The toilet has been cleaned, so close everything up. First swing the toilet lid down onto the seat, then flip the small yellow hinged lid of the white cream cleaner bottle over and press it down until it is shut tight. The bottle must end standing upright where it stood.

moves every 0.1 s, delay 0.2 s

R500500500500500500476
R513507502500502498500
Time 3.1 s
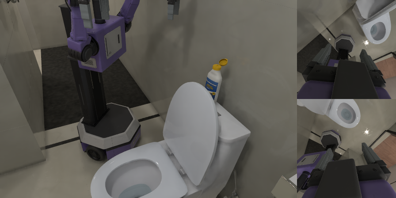C537 R456553430500600500463500407094e423542494 L532575533500600500463500407094e484551595

R533519505500506496500
R553531508500509493500
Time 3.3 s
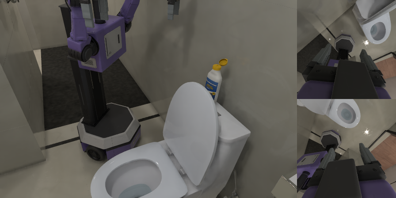C537 R456553430500600500463500407070e423542494 L532575533500600500463500407094e484551595

R566538509500511491500
R571541509500511490500e534508520
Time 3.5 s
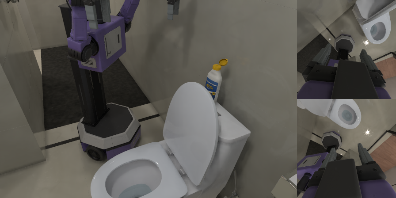C537 R462556431503600500459501409070e427542496 L532575533500600500463500407094e484551595

R572542509500512490500
R572542509500512490500
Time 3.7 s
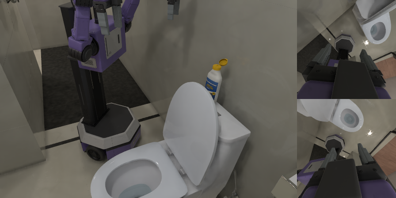C537 R473562433508600500454503411070e431543499 L532575533500600500463500407094e484551595

R573542510500512489500
R574542510500512489500
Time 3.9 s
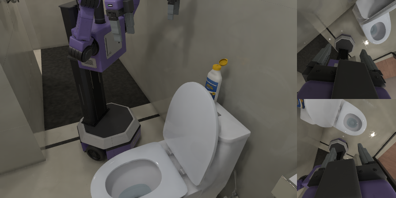C537 R483569434512599499449506414070e437545501 L532575533500600500463500407094e484551595

R573542510500512489500e533517512
R573542510500512489500e534519510
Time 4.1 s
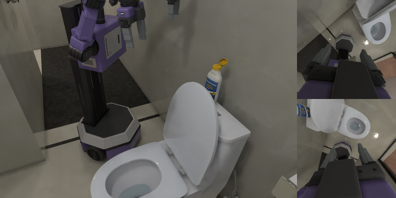C537 R494575435517598498444508417070e441547503 L532575533500600500463500407094e484551595

R573542510500512489500e534521509
R574542510500513489500e532521506
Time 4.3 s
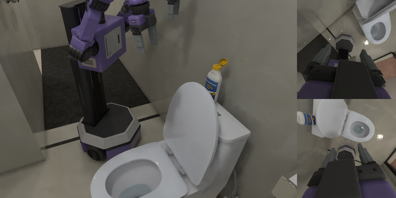C537 R505581436522598497440511421070e446549504 L532575533500600500463500407094e484551595

R573542510500513489500e526519500
R573541510500512489500e522517495
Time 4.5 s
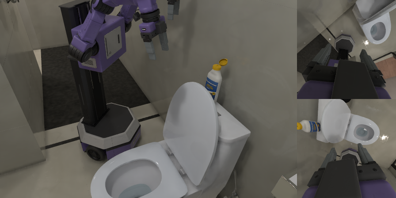C537 R516587437527596496436514425070e451553505 L532575533500600500463500407094e484552595

R573541509500512489500e520517490
R573541509500512489500e523521489
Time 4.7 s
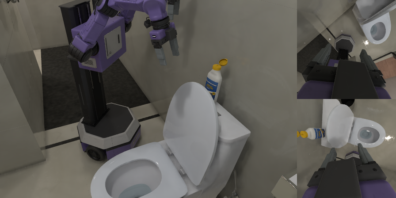C537 R526594439531595494432518429070e455555505 L532575533500600500463500407094e484552595

R573541509500512489500
R571542510500512489500
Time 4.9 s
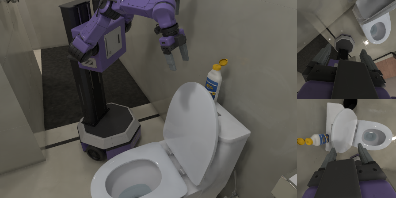C537 R537600440535593492429521433070e458558503 L532575533500600500463500407094e484551595

R568544510500512490500
R558547508500510491500
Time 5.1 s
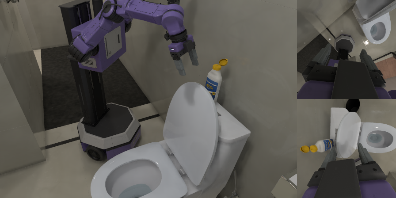C537 R548606441539591489426525438070e462563501 L532575533500600500463500407094e484552595

R546551506500508492500
R530553503500505494500e515522498
